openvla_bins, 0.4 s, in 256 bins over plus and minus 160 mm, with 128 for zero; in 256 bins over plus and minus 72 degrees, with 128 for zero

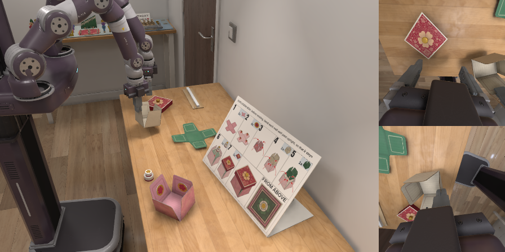R -223 -76 1400, 0 84 54, -81 31 -49, 0. L -196 -184 1562, 1 84 54, 11 54 -84, 94. Base. Camera 835, -1 -84 -55

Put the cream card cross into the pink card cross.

127 126 129 128 128 128 0 127 127 129 128 128 128 254 136 107 126
